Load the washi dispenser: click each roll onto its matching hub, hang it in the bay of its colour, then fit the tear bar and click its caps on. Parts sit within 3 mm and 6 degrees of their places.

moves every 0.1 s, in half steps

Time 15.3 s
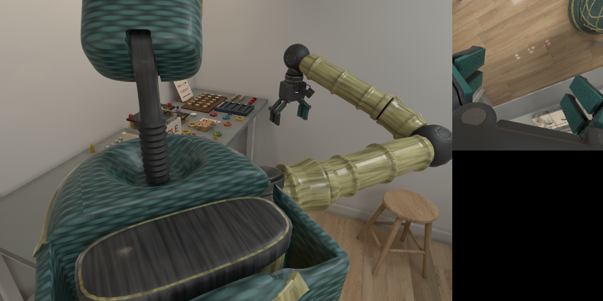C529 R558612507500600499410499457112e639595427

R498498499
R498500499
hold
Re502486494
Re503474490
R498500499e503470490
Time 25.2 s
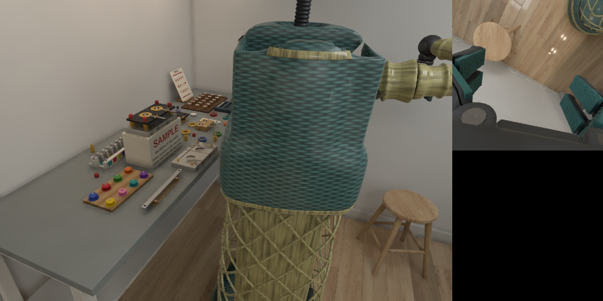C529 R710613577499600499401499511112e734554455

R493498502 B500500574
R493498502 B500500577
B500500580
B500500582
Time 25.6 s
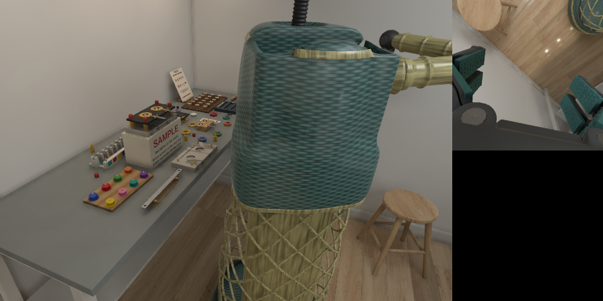C529 R682613612499600499401499487112e736554498

B500500583
B500500584
B500500584
B500500584
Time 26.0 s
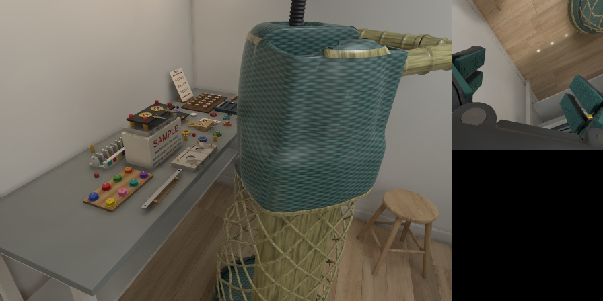C529 R645612641500600499407499462112e725554545

B500500584
B500500582
B500500580
B500500578
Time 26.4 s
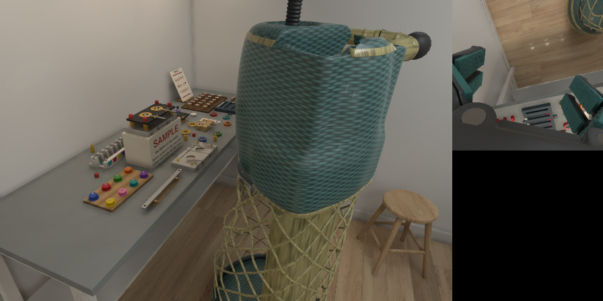C529 R602612659500600499420499440112e704555586

B500500576
B500500572
B500500568
B500500564
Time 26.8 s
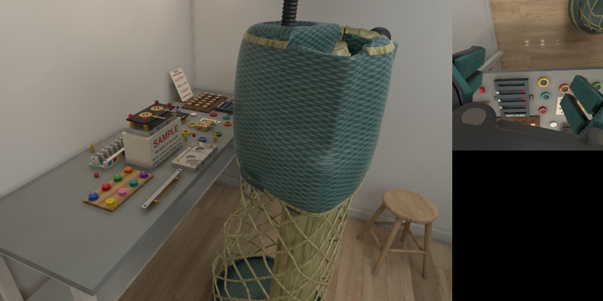C529 R562612665500600499435500424112e677555617

B500500560
R503502500 B500500555
B500500550
R505502504 B500500544
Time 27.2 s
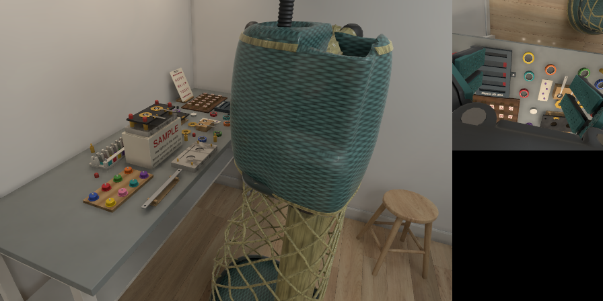C529 R532612663501600499448500415112e652554636

B500500538
B500500532
B500500526
R503500500 B500500520
